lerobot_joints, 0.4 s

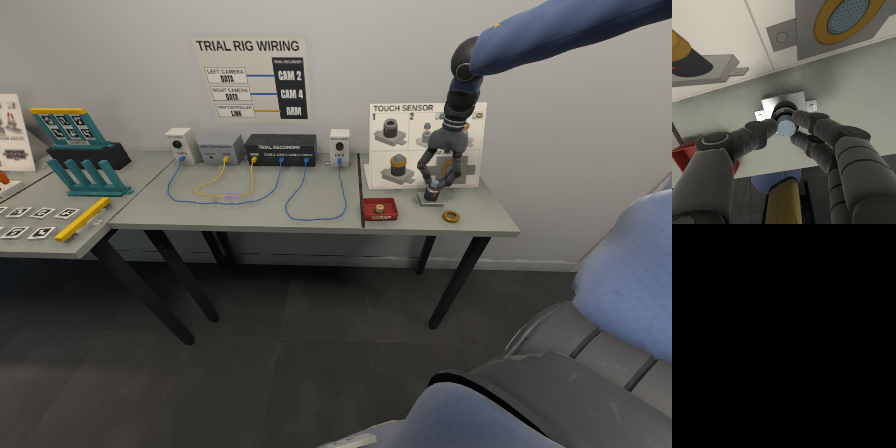R joints -22 127 2 105 -56 26 -106, 638 -652 89, 1 1 -100, -68 -74 -1, 17, tips 0 -20 176, 15 20 178, -15 20 178. Torso joints 576. Base. Camera 130 -44 548, 67 -31 -68, -43 -90 0
{"j1.pos": -22.1, "j2.pos": 127.0, "j3.pos": 2.0, "j4.pos": 105.2, "j5.pos": -56.3, "j6.pos": 26.3, "j7.pos": -105.7, "grip.pos": 11, "thumb_x.pos": 0.0, "thumb_y.pos": -19.8, "thumb_z.pos": 176.2, "index_x.pos": 15.2, "index_y.pos": 19.6, "index_z.pos": 178.0, "middle_x.pos": -15.2, "middle_y.pos": 19.9, "middle_z.pos": 178.0, "t1.pos": 576.1, "forward.pos": 0.0, "left.pos": 0.0, "turn_left.pos": 0.0}

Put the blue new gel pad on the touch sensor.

{"j1.pos": -22.2, "j2.pos": 127.1, "j3.pos": 2.0, "j4.pos": 105.1, "j5.pos": -56.3, "j6.pos": 26.4, "j7.pos": -106.1, "grip.pos": 15, "thumb_x.pos": 0.0, "thumb_y.pos": -23.7, "thumb_z.pos": 176.6, "index_x.pos": 15.2, "index_y.pos": 23.6, "index_z.pos": 178.4, "middle_x.pos": -15.2, "middle_y.pos": 23.9, "middle_z.pos": 178.3, "t1.pos": 576.1, "forward.pos": 0.0, "left.pos": 0.0, "turn_left.pos": 0.0}
